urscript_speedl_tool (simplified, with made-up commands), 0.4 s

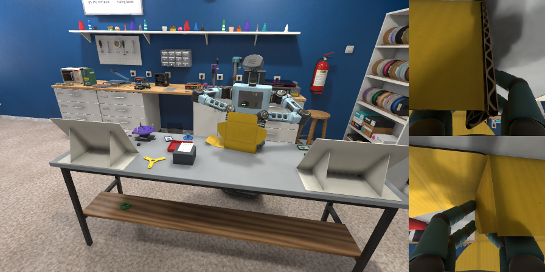R 168 597 1258, -16 77 -62, 97 0 -25, 0, tips 19 -6 130, 19 6 130, -19 7 130, -19 -5 130. L 361 610 1165, -20 83 -52, 93 1 -36, 4, tips 18 11 129, 19 -9 128, -19 -9 128, -19 10 130. Base. Camera 637, 1 42 91, 100 -2 0

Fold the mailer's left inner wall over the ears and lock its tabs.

right: speedl(in_tool([0.000, 0.000, 0.000, 0.00, 0.00, 0.00]), a=5)
right: rq_move(255)
right: set_thumb([0.000, 0.000, 0.000])
right: set_index([0.000, 0.000, 0.000])
right: set_middle([0.000, 0.000, 0.000])
right: set_ring([0.000, 0.000, 0.000])
left: speedl(in_tool([-0.006, 0.000, -0.008, 0.00, 0.00, 0.00]), a=5)
left: rq_move(240)
left: set_thumb([0.000, 0.029, 0.011])
left: set_index([0.000, -0.044, 0.021])
left: set_middle([0.000, -0.045, 0.020])
left: set_ring([0.000, 0.056, 0.026])
set_base([0.000, 0.000, 0.000])
